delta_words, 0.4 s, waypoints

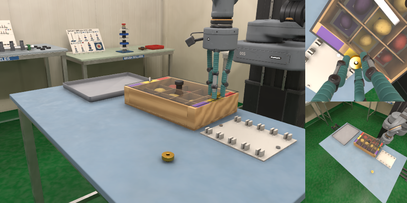R 200 241 810, 0 100 0, -58 0 81, 28. Base. Camera 336, 0 32 95, 100 0 0

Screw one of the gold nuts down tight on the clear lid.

R right 1 ccw 34 open 15 B500500500
